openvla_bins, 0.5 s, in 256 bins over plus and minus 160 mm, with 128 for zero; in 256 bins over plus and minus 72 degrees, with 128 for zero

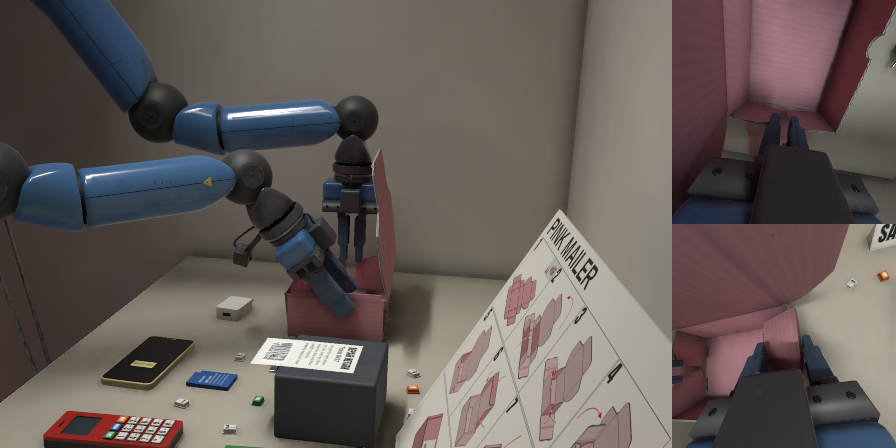R 12 104 1134, 61 75 27, -8 39 -92, 50. L 26 49 1324, -2 98 22, -99 -5 12, 14. Base. Camera 1233, 3 -97 -24

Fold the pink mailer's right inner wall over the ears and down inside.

132 145 128 113 134 125 136 128 128 128 128 128 128 42 128 128 128
